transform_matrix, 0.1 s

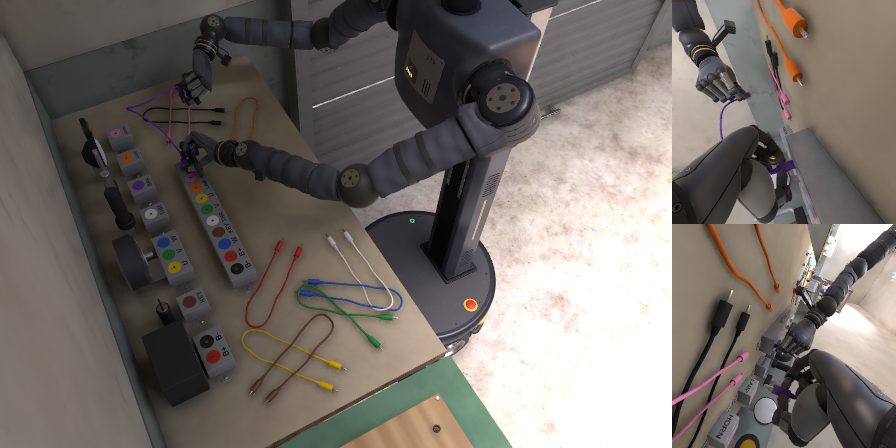R 588 -417 101, 92 16 -36, -17 99 0, 1, tips 18 34 106, 19 56 108, 6 45 63, -10 43 56, -22 42 51. L 652 -241 55, 89 -17 -43, 18 98 -1, 1, tips 14 -36 105, 18 -59 108, 6 -45 63, -10 -43 56, -22 -42 50. Base. Camera 736 824 1214, -25 -51 -82, -90 44 0
right matrix: -0.352 -0.165 0.921 0.588 -0.055 0.986 0.156 -0.417 -0.934 0.004 -0.357 0.101; gripper: 0.001; thumb: 0.018 0.034 0.106; index: 0.019 0.056 0.108; middle: 0.006 0.045 0.063; ring: -0.010 0.043 0.056; little: -0.022 0.042 0.051
left matrix: -0.426 0.177 0.887 0.652 0.065 0.984 -0.166 -0.241 -0.902 -0.013 -0.431 0.055; gripper: 0.001; thumb: 0.014 -0.036 0.105; index: 0.018 -0.059 0.108; middle: 0.006 -0.045 0.063; ring: -0.010 -0.043 0.056; little: -0.022 -0.042 0.050
base: 0.000 0.000 0.000

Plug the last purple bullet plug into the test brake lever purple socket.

right matrix: -0.351 -0.165 0.921 0.588 -0.055 0.986 0.156 -0.416 -0.935 0.004 -0.356 0.106; gripper: 0.000; thumb: 0.019 0.042 0.103; index: 0.020 0.048 0.104; little: -0.021 0.041 0.051
left matrix: -0.421 0.178 0.889 0.650 0.066 0.984 -0.166 -0.242 -0.905 -0.011 -0.426 0.059; gripper: 0.005; thumb: 0.013 -0.035 0.105; index: 0.017 -0.063 0.108; ring: -0.011 -0.043 0.055; little: -0.022 -0.042 0.051
